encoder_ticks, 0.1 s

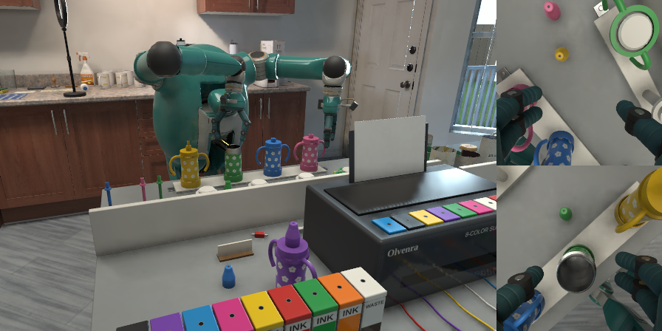R joints 105 39 -77 131 -88 97 78, 298 -61 174, 15 -20 -97, -81 -59 0, 72, tips 0 -45 145, 12 44 147, -12 44 147. L joints 86 57 -61 93 -90 95 3, 508 196 171, 0 -1 -100, 63 -77 1, 75, tips 0 47 146, 12 -45 147, -12 -46 147. Torso joints 469. Base. Camera 1288 -659 491, -78 53 -35, 56 83 0
3248,2493,1171,3539,1052,3148,2931,72,0,-45,145,12,44,147,-12,44,147,3027,2701,1353,3108,1019,3133,2084,75,0,47,146,12,-45,147,-12,-46,147,469,0,0,2048

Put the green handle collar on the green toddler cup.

3224,2619,1205,3589,1074,3143,2842,74,0,-46,145,12,45,147,-12,45,147,3047,2625,1331,2941,985,3116,1973,76,0,47,146,12,-46,147,-12,-46,147,469,0,0,2048
